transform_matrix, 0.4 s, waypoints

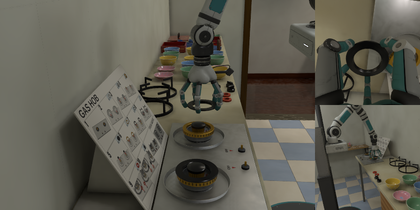R 505 113 87, 0 0 -100, 75 66 0, 106, tips 0 -62 147, 58 -19 147, 36 49 147, -36 49 147, -58 -19 147. Base. Camera 505 1265 521, 13 -93 -35, -99 -13 -4
matrix: -0.660 0.752 -0.002 0.505 0.752 0.660 -0.003 0.113 -0.001 -0.004 -1.000 0.087; gripper: 0.106; thumb: 0.000 -0.062 0.147; index: 0.058 -0.019 0.147; middle: 0.036 0.049 0.147; ring: -0.036 0.049 0.147; little: -0.058 -0.019 0.147
base: 0.000 0.000 0.000

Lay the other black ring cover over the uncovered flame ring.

matrix: -0.660 0.751 0.002 0.515 0.751 0.660 -0.001 0.210 -0.002 0.001 -1.000 0.096; gripper: 0.091; thumb: 0.000 -0.056 0.146; index: 0.045 -0.014 0.146; middle: 0.028 0.039 0.146; ring: -0.028 0.038 0.146; little: -0.045 -0.014 0.146
